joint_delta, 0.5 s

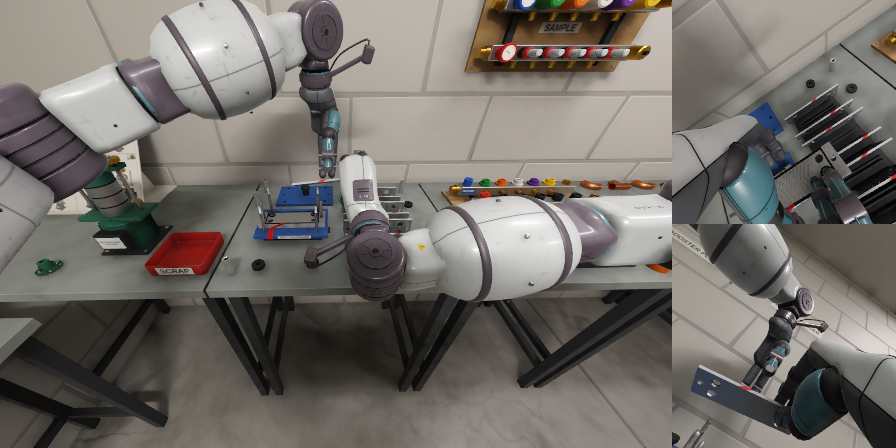R joints 125 41 -102 134 -25 -96 97, 738 -46 1004, 92 -1 -38, 38 0 92, 0, tips 21 46 153, 29 65 154, 6 68 154. L joints 134 24 -78 82 90 -103 58, 776 4 1012, -52 0 -85, -85 0 52, 84, tips 22 -6 153, 29 -110 155, 6 -110 155. Torso joints 269. Base. Head -1 37. Camera 268 -2 1231, 79 -2 -61, -2 -100 0

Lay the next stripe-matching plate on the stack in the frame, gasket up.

R500500500500501500500501t502513495i500491497m500497499 L475527516539497537520482t500489500i500509500m500510500 B500500500 E500500
